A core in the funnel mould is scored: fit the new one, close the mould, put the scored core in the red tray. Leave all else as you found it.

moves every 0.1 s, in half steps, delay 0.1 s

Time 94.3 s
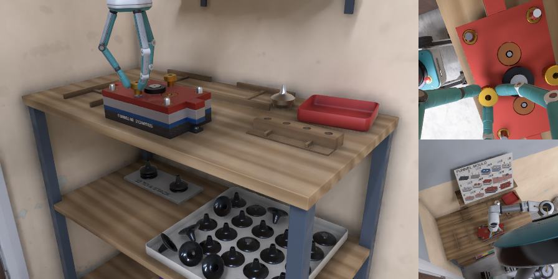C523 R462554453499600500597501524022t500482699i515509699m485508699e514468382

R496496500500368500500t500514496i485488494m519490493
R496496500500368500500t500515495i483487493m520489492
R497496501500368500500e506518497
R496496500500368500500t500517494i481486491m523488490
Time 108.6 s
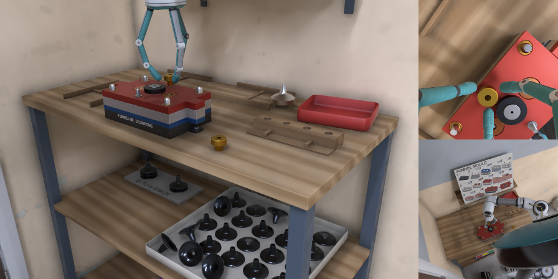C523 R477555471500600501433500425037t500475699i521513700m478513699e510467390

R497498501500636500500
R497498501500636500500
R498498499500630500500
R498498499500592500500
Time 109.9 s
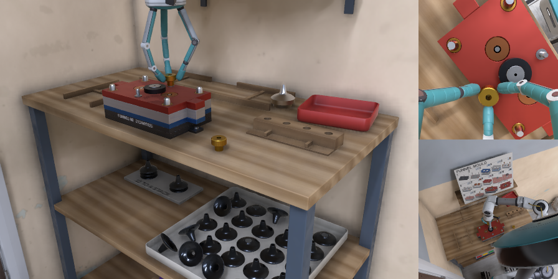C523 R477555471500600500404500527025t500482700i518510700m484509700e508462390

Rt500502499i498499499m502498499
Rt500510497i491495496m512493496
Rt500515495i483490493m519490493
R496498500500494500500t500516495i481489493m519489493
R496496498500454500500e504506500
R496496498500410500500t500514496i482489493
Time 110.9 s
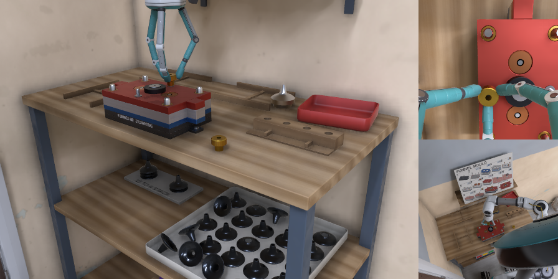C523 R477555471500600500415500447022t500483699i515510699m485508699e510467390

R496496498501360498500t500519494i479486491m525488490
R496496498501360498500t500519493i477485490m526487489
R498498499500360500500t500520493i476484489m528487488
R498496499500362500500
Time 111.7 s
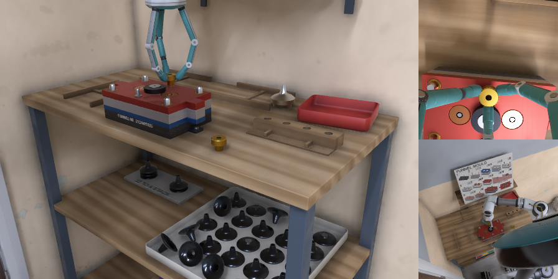C523 R477555471500600500562500421022t500483699i515509699m485508699e512473389

R498496499500362500500
R499496502500362500500
R499498502500360500500e502512501
R497496501500360500500
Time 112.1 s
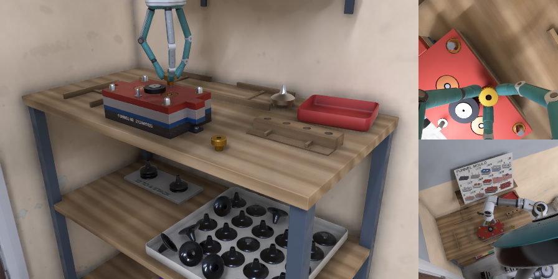C523 R477555471499600500600501492022t500483699i515509699m485508699e512476389

R497496501500360500500
R497498501500362500500
R497496501500360500500
R497496501500360500500
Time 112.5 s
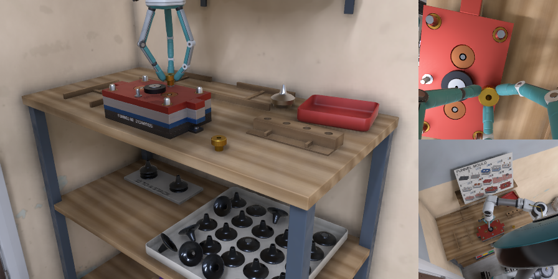C523 R477555471500600500573501569022t500483699i516509699m486509699e513479390

R497496501500360500500e501512503
R497496501500368500500
R497496501500408500500
R496498500500452500500
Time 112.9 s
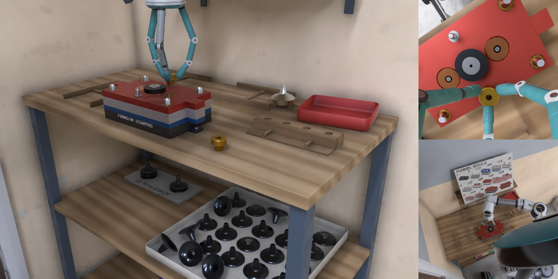C523 R477555471500600500505500600022t500483699i516509699m486509699e513480390

hold
hold
hold
R496496500500512500500t500515495i482488493m521490492
R496496500500528500500t500505499i494496498m507497498
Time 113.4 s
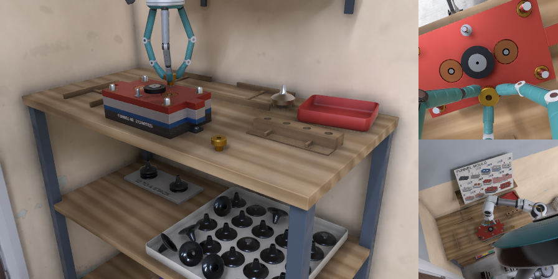C523 R477555471500600500498500600022t500483699i516509699m486509699e513481390

R497496501500566500500t500499500i500501500m499500500
R496498500500600500500t500499500i501501500e500488496
R497498501500624500500t500498500i501501500m498500500
R497498501500634500500t500499500i502501500m498500500
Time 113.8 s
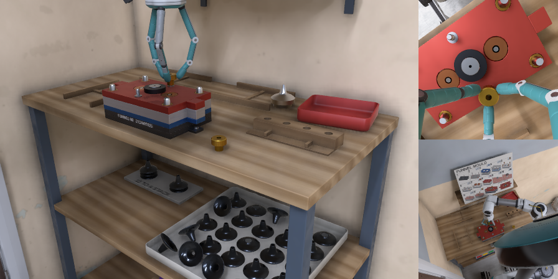C523 R477555471500600500539500592026t500481699i517510699m484510699e513479390

R497498501500636500500t500495500i504503500m495502500
R497498501500636500500i503502500
R498498499500636500500t500496500
R496498498500636500500i501500500e498488499
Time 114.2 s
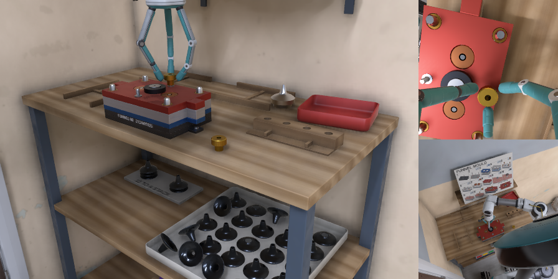C523 R477555471499600500594501535036t500476699i521512699m479512699e513477390

R496498498500636500500
R496498500500636500500
R497498501500636500500
R498498499498636499500e495480502
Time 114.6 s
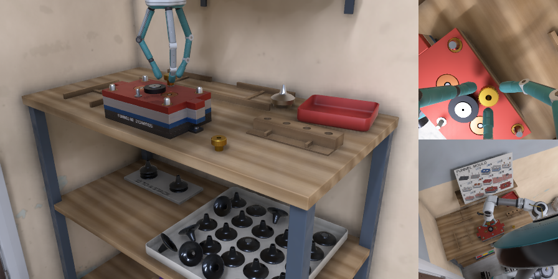C523 R477555471499600500590501456037t500475699i522512699m479512699e512475389

R498498499498636499500
R497496501500636500500
R497496501500636500500
R498498499500636500500
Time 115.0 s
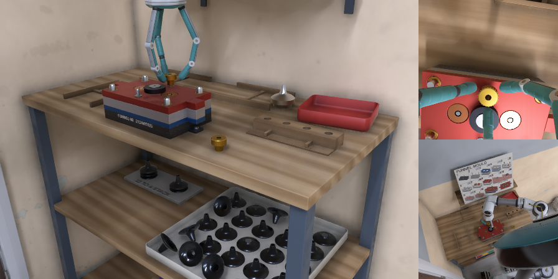C523 R477555471500600500529500404037t500475699i522512699m479512699e511471389

R497498501500636500500
R496498500500636500500e493476501
R496498500500636500500
R498498499498636499500
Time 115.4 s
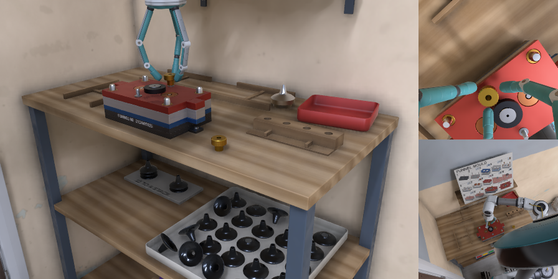C523 R477555471500600500450500413037t500475699i522512699m479512699e510467389

R498498499498636499500
R497498501500636500500
R497498501500636500500
R497498501500630500500
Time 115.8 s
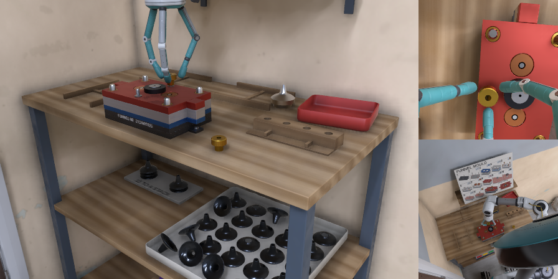C523 R477555471500600500403500477037t500475699i522512699m479512699e509464390

R497498501500592500500
hold
hold
hold
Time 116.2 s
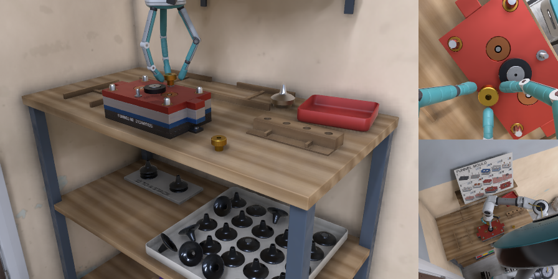C523 R477555471500600500404500527037t500475699i522512699m479512699e508462390

R498498499
Rt500502500i498499500m502499500
Rt500508500i493496500m504498500
Rt500510500i496498500m504498500
Rt500504500i496498500m504498500
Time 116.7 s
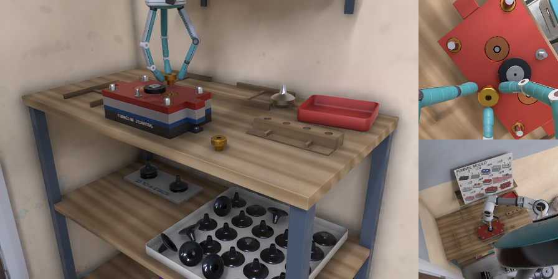C523 R477555471500600500404500527028t500480699i518510699m481511699e508462390

Rt500499500i499500500m504498500
Rm504497500
Rt500506498i494496498m505497498
Rt500514496i485491494m514492494
R498498499498494499500t500517495i481489493m518490493
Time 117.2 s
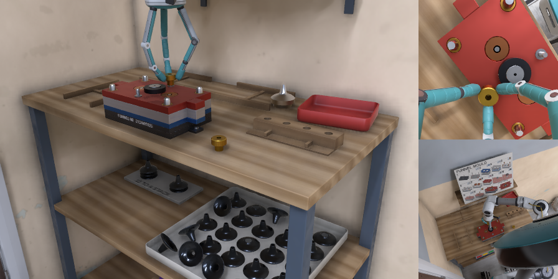C523 R477555471500600500404500527023t500482699i516509699m484509699e508462390

R496496500498456499500t500515495m518490493
R496496500500410500500e505512498
R496496500500376500500
R496496500500364500500t500515495i483487492m520491492
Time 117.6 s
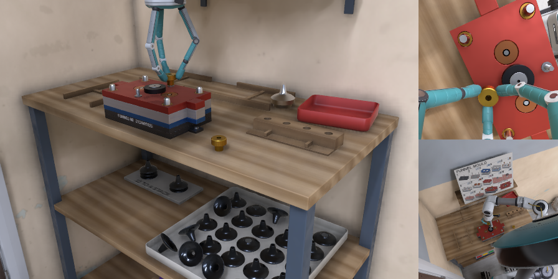C523 R477555471500600500401500485022t500483699i514510699m484508699e509464390

R496496500500362500500t500514496i484488493m519491493
R496496500500362500500t500515495i483487492m520491492
R496496498500360500500t500517494i480486491m522489491
R498496499501360498500t500520493i477485490m525488490e507522499
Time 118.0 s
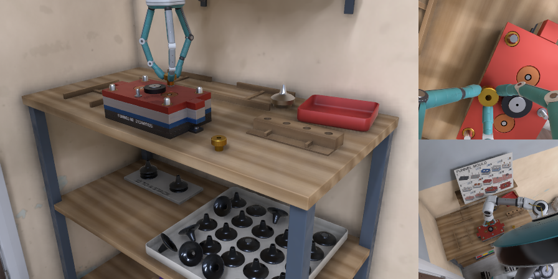C523 R477555471500600500444500417022t500483699i515510699m485508699e510468390

R498496499500360500500i476484489m526488489
R498496499500362500500t500517494i480486491m522490491
R498496499500362500500t500519493i478484490m525489490e505518498
R498496499500362500500t500517494i480485491m523490491
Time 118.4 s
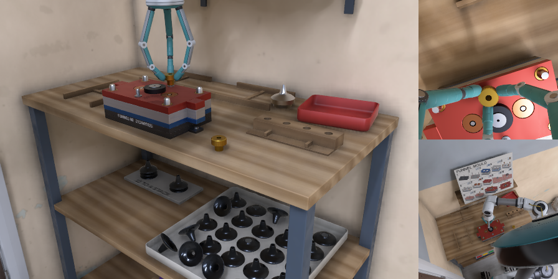C523 R477555471500600500524500403022t500483699i514510699m484508699e511472390

R498496499501360498500t500519494i478484490m525489490
R498496499500360500500t500520493i476483489m526488489
R498496499500360500500
R498496499500360500500e504518500
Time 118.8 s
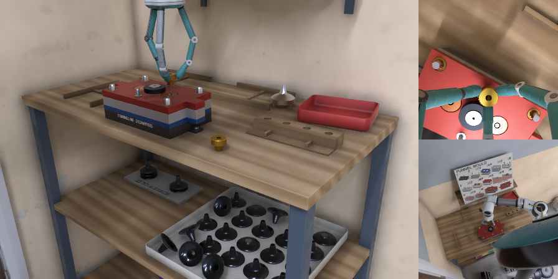C523 R477555471500600500588500453022t500483699i515510699m485508699e512475390

R498496499500360500500
R498496499500362500500
R497496501500362500500e503514499
R497496501500362500500
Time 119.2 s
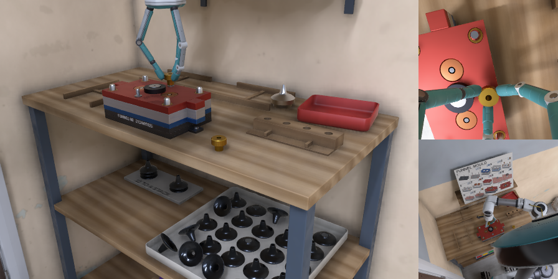C523 R477555471500600500594500533022t500483699i515510699m485508699e513478389

R497496501500360500500t500518494i479484491m524490491
R497496501500360500500t500520493i477483489m527489489
R497496501500360500500e501512503
R497496501500368500500i476483489
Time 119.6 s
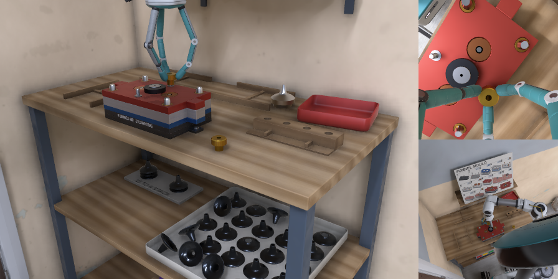C523 R477555471500600500538500592022t500483699i515510699m485509699e513480390

R497496501500408500500m526488489
R497496501500452500500
Rt500514496i484487493m518493494
hold
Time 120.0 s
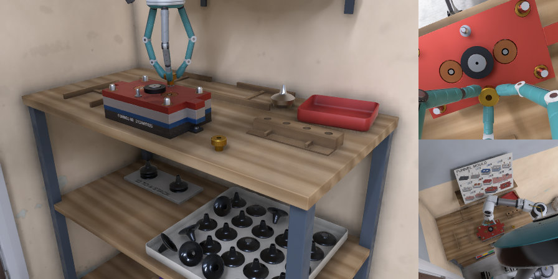C523 R477555471499600500499500600022t500483699i515510699m485509699e513481390

Ri483487493
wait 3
R495496502
hold
hold
R496494503500510500500t500507498i491494497m509496497
R497496501500528500500t500501500i500500501m501500500
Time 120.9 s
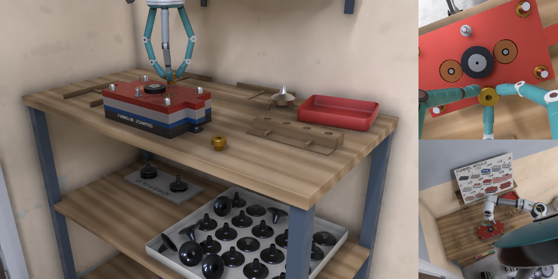C523 R477555471500600500499500600022t500483699i515509699m485509699e513481390

R497496501501566498500t500499500i501501500m499501500
R496496500501600498500t500499500i501501500m499501500e499490497
R496496500500624500500t500499499i501502499m498500499
R496498500500632500500t500498500i502502500m498501500
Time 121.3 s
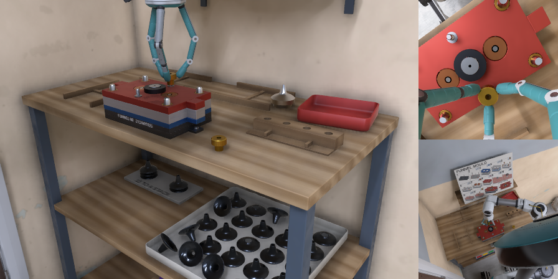C523 R477554471500600500539500592027t500480700i517510700m484511699e513479390

R498500499500636500500t500495500i504502500m495502500e501488494
R498498499500636500500
R497498501500636500500
R498498499500636500500i501501500
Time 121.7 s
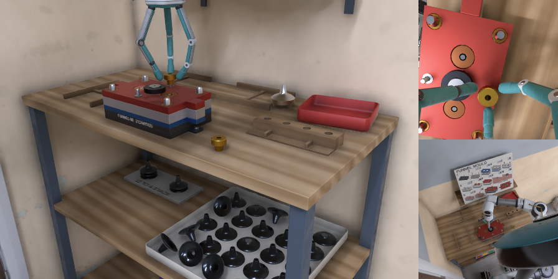C523 R477554471500600500594500535036t500475699i521512699m479513699e512477390

R497498501500636500500
R496498498500636500500e498482495
R496498500500636500500
R497498501501636498500
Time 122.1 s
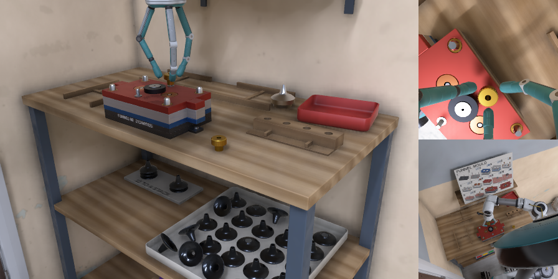C523 R477554471500600500590500456037t500475699i522513700m478513699e512474389

R497498501500636500500
R497498501500636500500
R498496499500636500500
R496498498500636500500e496482498
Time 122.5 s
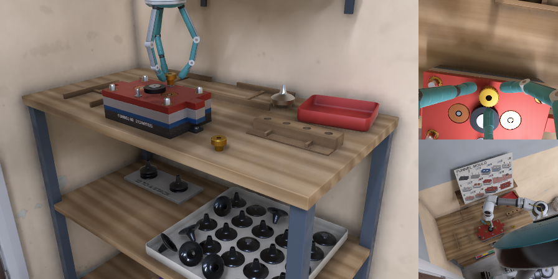C523 R477554472500600500529500404037t500475699i522513700m478513699e511472390

R496498498500636500500
R497498501500636500500
R497498501500636500500
R497498501500638500500e493478501
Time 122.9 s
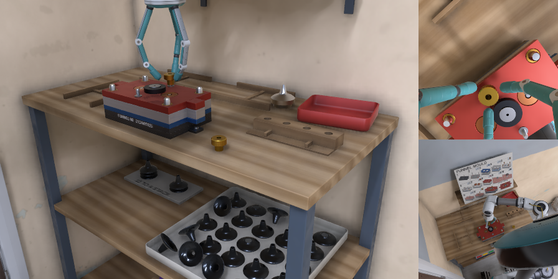C523 R477554471500600500450500413037t500475699i522513700m478513699e510468390

R497496501500636500500
R498496499498636499500
R497496501500636500500
R498500499500630500500
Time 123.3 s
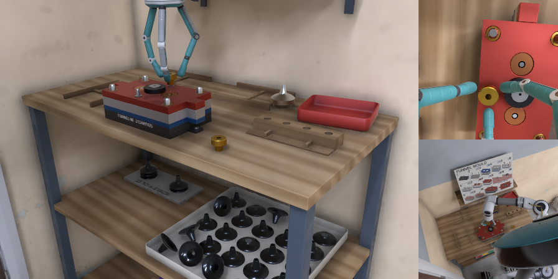C523 R477554471500600500403500477037t500475699i522513700m478513699e509464390

R497498501500592500500
hold
R497498501
hold
